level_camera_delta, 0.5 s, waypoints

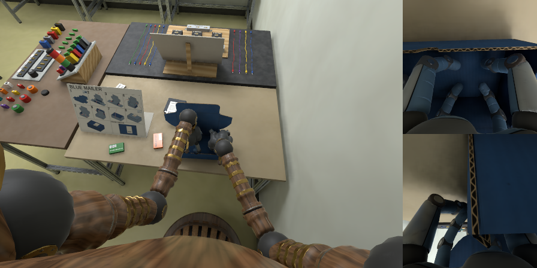R 100 983 543, 0 78 63, -68 -46 57, 14, tips 0 -17 170, 15 5 168, 2 16 168, -13 -6 168. L -65 1001 504, -2 100 0, -77 -1 -64, 65, tips 0 45 178, 41 -1 176, -2 -40 176, -43 1 177. Base. Camera 1020, 0 87 50, 100 0 0

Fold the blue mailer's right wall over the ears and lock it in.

R498514506499501502498t500501500i501496500m498499500r502506500 L500514498500500498506t500501502i505501502m502495503r497499501 B500500500
